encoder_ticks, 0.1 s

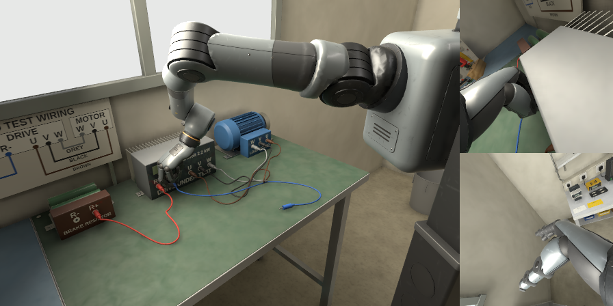R joints 6 86 51 122 -100 92 -56, 449 -307 566, 76 52 -39, 42 -85 -32, 96, tips 17 -13 122, 29 106 123, 6 107 125, -18 107 121. L joints 40 103 -76 94 -112 72 -44, 356 601 56, 8 4 -100, 50 -87 1, 5, tips 16 -37 123, 25 -59 124, 6 -59 123, -14 -43 57. Torso joints 675. Base. Camera -474 518 566, 88 -11 -46, -14 -99 -3
2114,3029,2629,3432,915,3093,1410,96,17,-13,122,29,106,123,6,107,125,-18,107,121,2506,3217,1180,3116,775,2866,1552,5,16,-37,123,25,-59,124,6,-59,123,-14,-43,57,675,0,0,2048

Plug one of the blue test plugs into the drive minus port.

2115,3033,2625,3430,916,3090,1412,96,17,-13,122,29,106,124,6,107,125,-18,107,121,2506,3213,1181,3109,773,2863,1552,0,21,-61,112,24,-48,120,6,-47,117,-13,-43,57,675,0,0,2048
